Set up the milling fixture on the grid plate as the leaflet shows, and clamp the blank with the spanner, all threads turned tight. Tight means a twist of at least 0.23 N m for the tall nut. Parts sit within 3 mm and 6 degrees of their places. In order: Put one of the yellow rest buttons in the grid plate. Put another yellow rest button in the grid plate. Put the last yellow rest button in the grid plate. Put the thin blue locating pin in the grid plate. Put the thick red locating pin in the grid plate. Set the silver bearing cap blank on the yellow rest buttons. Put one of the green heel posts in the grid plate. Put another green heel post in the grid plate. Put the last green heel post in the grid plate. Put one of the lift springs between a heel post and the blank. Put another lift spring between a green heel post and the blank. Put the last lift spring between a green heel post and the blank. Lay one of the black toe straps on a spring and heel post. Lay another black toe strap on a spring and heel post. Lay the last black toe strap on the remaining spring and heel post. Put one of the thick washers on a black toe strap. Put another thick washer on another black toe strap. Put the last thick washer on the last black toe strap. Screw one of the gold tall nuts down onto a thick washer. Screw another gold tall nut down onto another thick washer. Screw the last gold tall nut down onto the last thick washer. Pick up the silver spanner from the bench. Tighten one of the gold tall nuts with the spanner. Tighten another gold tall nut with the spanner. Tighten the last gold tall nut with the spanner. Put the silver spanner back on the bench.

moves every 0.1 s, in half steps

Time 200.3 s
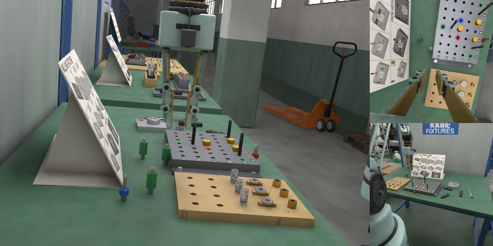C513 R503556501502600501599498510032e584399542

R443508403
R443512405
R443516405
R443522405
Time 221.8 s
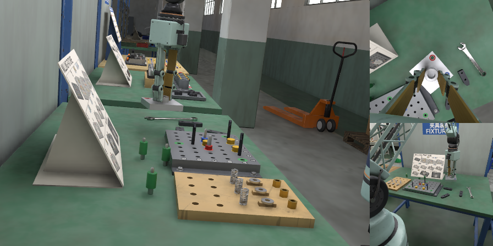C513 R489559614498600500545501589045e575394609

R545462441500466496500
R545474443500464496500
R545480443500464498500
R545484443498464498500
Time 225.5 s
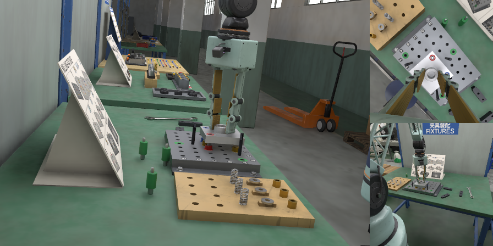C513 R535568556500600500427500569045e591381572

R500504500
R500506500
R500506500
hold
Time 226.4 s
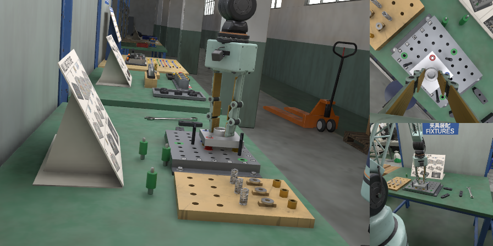C513 R535570556500600500427500569045e590382571

hold
R500500500500500500510
R500500500500500500508
hold
R502500502
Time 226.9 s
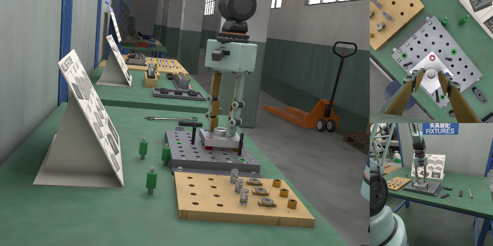C513 R535570556500600500427500569054e590382571

hold
R500500500
hold
hold
R500478500
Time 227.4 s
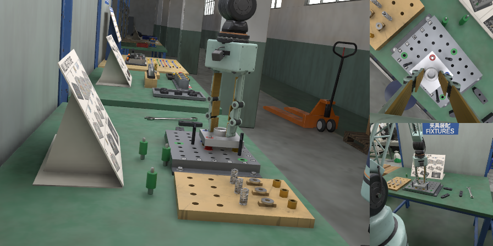C513 R535570556500600500427500569053e590382571

R496458498500502500500
R471448488500508500500
R443458475500514500483
R420476466500518498500
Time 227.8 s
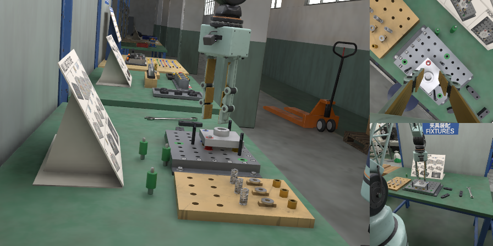C513 R527560553500600500433500574048e593379572

R412488463500520500500
R406498461500522500500
R408500461500522502500
R406502461500522504500
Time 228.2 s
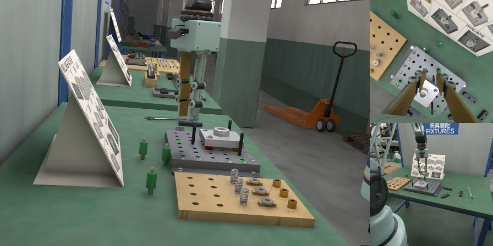C513 R506559545502600501446500584036e585388568

R408504461498522504500
R408508461498522504500
R410518463498522504500
R424532466498518504500
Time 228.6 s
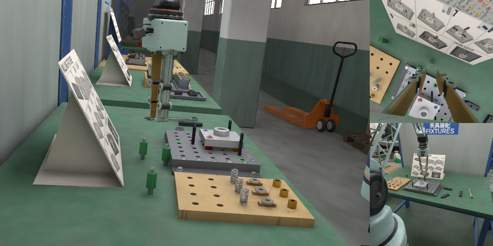C513 R489560537502600501459500591036e574400563

R443542475498512506500
R465542486498508506500
R486534495
R498520500
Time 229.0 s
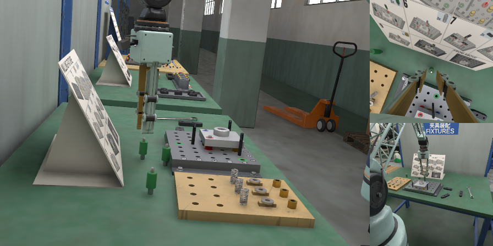C513 R481569534501600500465500594036e568410561

hold
hold
hold
hold
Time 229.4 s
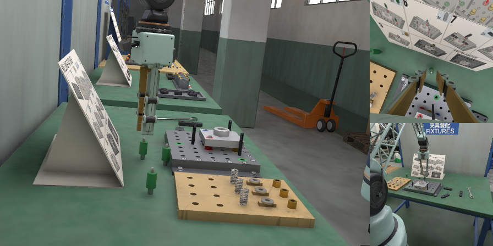C513 R481569534500600500465500594036e568410561

R500518500
R498536500
R498546500
R500540500
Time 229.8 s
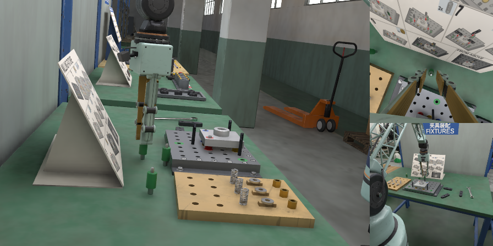C513 R481576534500600500465500594036e566413560

R500532500
R500526500
hold
hold
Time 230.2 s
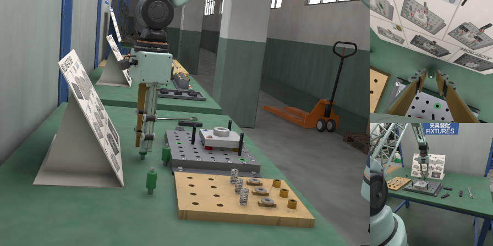C513 R481581534500600500465500594036e564416559

hold
R500500500500500500482
hold
hold
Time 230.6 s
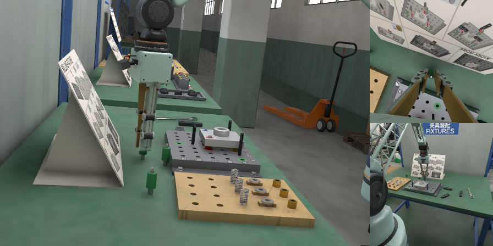C513 R481581534500600500465500594021e564416559

hold
hold
hold
R500478500500500500496
R500452500
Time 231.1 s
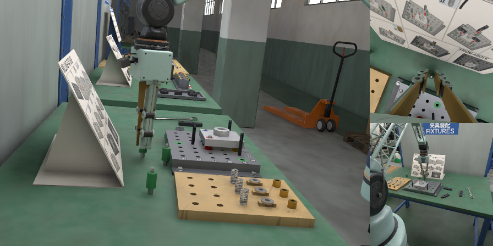C513 R481578534500600500465500594021e565415560

R504422504
R510412507
R523408517
R536416528
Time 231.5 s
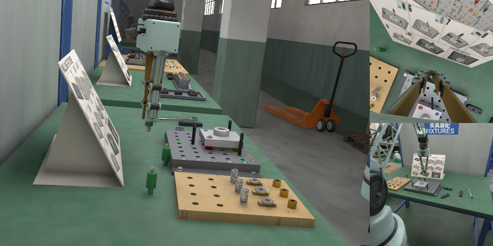C513 R484559537499600500465500594021e573403563

R552440543
R565464553
R573488558
R573506558
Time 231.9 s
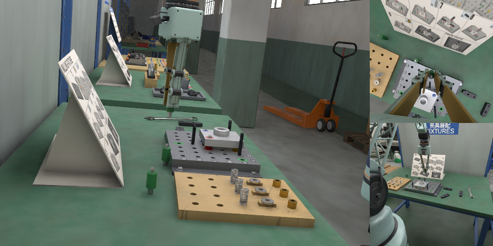C513 R499553548498600499465500594021e583389570

R555538545
R533564526
R515572511
R504560504
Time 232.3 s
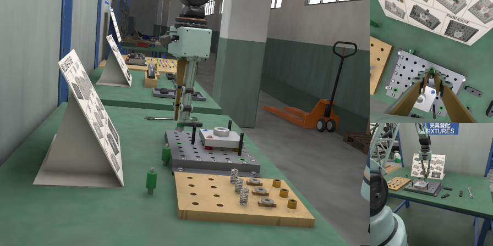C513 R505564553500600500465501594021e581391572

R500544500
R500532500
R502516500
hold
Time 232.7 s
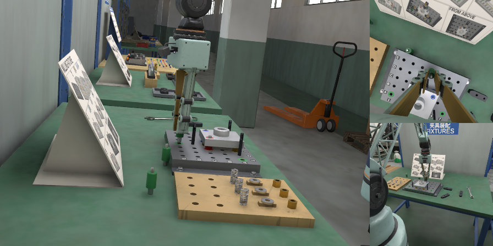C513 R505572553500600500465500594021e577395571

hold
hold
hold
R498504500
R498508500
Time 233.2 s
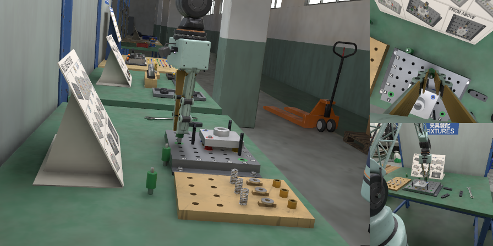C513 R505572553500600500465500594021e577395571

R500510500
R500508500
R500508500
R500510500
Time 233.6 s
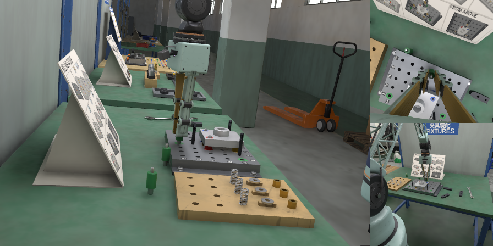C513 R505574553500600500465500594021e576396571

R500510500
R500510500
R500510500
R500508500
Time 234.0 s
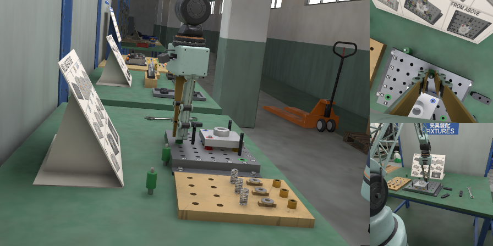C513 R505576553500600500465500594021e575398570

R500506500
R500500500
hold
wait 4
R500500500500500500510
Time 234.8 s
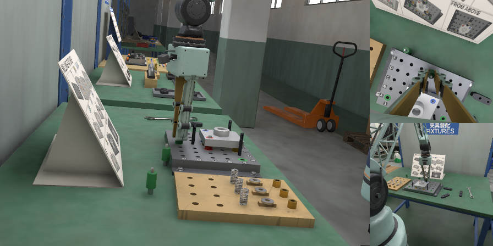C513 R505576553500600500465500594021e575398570

R500500500500500500508
hold
hold
hold
hold
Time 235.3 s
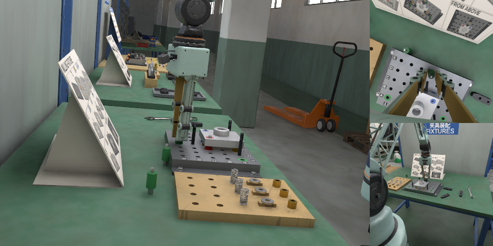C513 R505576553500600500465500594029e574398570

R500476500
R500450500
R502432500
R498434494500502500507
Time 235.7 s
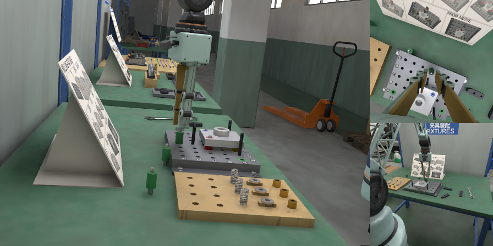C513 R505566553499600500465500594029e579392571

R486448463500510498500
R474466425500518498500
R465490402502524498500
R465506400502526500500
